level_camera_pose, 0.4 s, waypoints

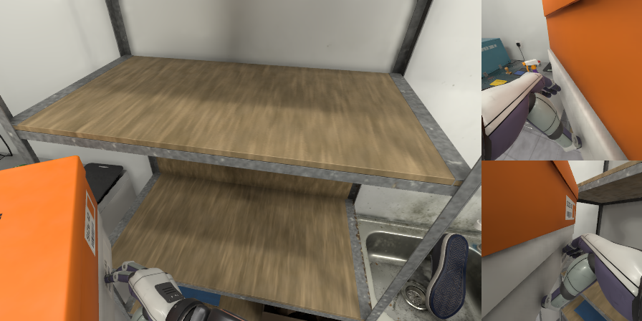R -211 477 197, -75 66 -3, -36 -38 85, 93, tips 15 -10 122, 20 100 120, 4 105 123, -13 106 120, -28 101 98. L -403 465 110, 49 83 28, 42 5 -91, 93, tips 14 11 122, 20 -102 119, 4 -105 123, -12 -106 119, -28 -102 98. Camera 721, 0 62 78, 100 0 0
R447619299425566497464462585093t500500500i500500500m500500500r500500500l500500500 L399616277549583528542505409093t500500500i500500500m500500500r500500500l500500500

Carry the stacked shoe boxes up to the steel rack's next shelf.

R440599293423564497466462586082t514507501i506490502m500500499 L397597276551583525537505407085t512491502i508513503
